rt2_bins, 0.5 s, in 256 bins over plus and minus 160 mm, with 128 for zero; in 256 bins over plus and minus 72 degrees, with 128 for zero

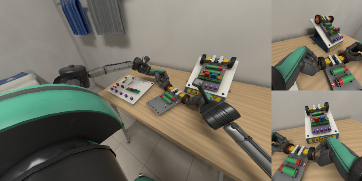R 511 198 882, 13 69 -71, 98 -17 1, 5, tips 12 32 124, 15 61 125, 6 43 74, -10 40 66, -22 39 60. L 535 358 884, -9 -69 -71, -99 14 -1, 6, tips 12 -32 124, 15 -62 125, 6 -44 74, -10 -40 66, -21 -39 60. Base. Head 52 33. Camera 132 70 1259, 41 66 -63, 77 -62 -14

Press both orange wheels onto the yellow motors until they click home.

0 125 114 128 128 128 128 238 128 127 128 128 128 129 128 128 128 128 128 128 128 128 128 130 142 129 128 128 128 239 127 128 129 129 128 128 128 128 127 128 128 128 128 128 128 128 128 128 128 128
